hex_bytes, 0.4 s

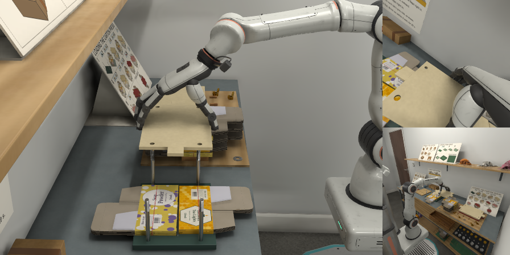R -33 609 1307, -1 100 -3, -100 -1 0, 136, tips 22 -34 165, 30 168 165, 6 168 167, -17 168 161, -40 157 139. Base. Camera 759, 0 42 91, 100 -1 0

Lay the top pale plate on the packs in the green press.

CC78048358017F27EB000800800800800800800800800800800800800800800800800800800
